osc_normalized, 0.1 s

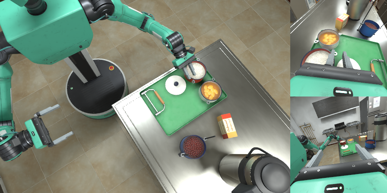R 504 -114 343, -1 100 -7, 100 1 -8, 110. L 535 518 114, 81 10 -57, 13 -99 0, 26. Base. Camera 770 101 1085, -25 14 -96, 49 87 0

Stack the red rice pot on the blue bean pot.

[0.000, 0.000, 0.000, 0.000, 0.000, 0.000, -1.00, -0.010, 0.005, -0.007, 0.000, 0.000, 0.000, 0.53, 0.000, 0.000, 0.000]
